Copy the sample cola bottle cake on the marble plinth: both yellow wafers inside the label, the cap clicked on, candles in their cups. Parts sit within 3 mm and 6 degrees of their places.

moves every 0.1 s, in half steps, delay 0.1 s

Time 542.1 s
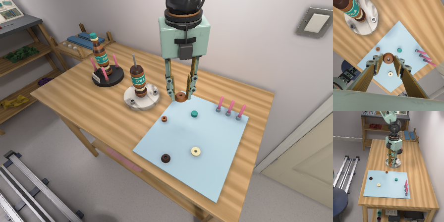C550 R504600353501600500600499509044e455427293

R432442559
R432442559
R432444559
R432442559
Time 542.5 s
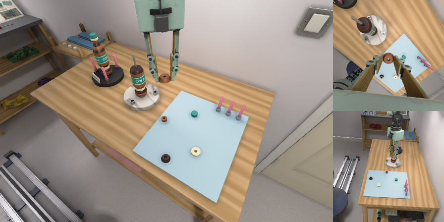C550 R488586367501600499600499509044e440421295

R432444559
R429450560
R427458562
R429476560
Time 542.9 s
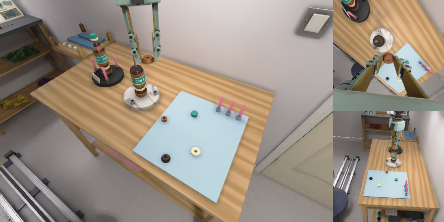C550 R473575379501600499600499509044e430419296

R436494556
R451506544
R466510531
R482506515
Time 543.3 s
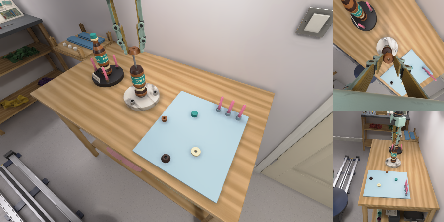C550 R462575389501600499600499509044e425421302

hold
hold
hold
hold
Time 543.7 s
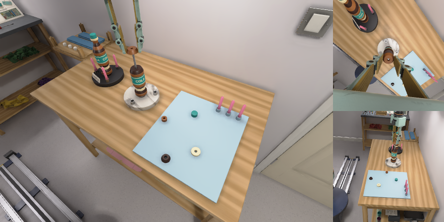C550 R462575389500600500600500509044e425421302

R500508500
R500516500
R500522500
R500524498
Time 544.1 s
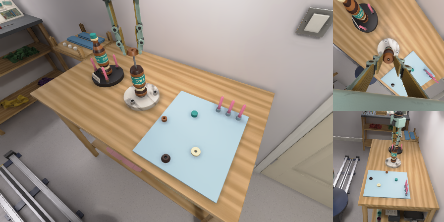C550 R462577389500600500600500509044e425421303

R500536500
R500550500
R500554500
R500548500
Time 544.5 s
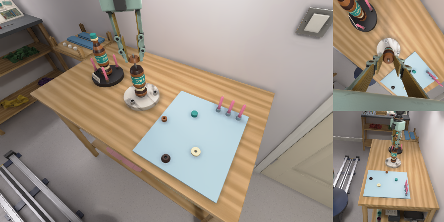C550 R462587389500600499600500509044e427425308

R500538500
R500526500
hold
hold
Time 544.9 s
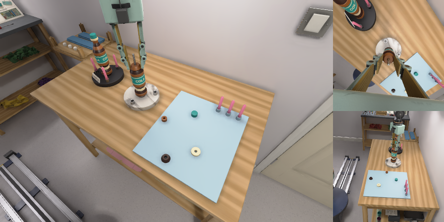C550 R462593389500600500600500509044e428428310

R500500500
hold
R500500500500500500515
hold
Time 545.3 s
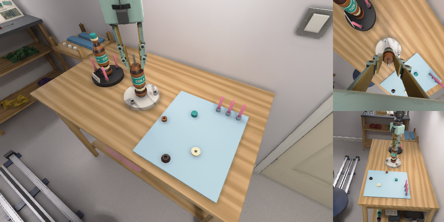C550 R462593389500600500600500509044e428428310

R500500500
hold
hold
hold
R502488482
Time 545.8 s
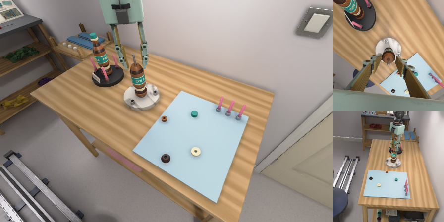C550 R462593389500600500600500509059e428428310

R505478460
R510476435
R515486421500498500500
R523510415
